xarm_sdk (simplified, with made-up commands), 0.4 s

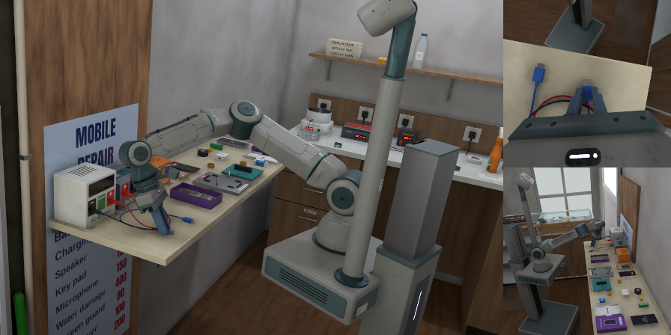R 377 407 915, -34 -24 -91, -60 80 2, 18. Camera -595 1189 1548, 62 -71 -33, -72 -68 12
arm.set_servo_cartesian([377.1, 407.1, 915.3, 179.0, -24.6, -142.7])
arm.set_gripper_position(139)

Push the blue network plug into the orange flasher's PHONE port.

arm.set_servo_cartesian([377.1, 407.2, 915.0, 179.0, -24.6, -142.7])
arm.set_gripper_position(0)
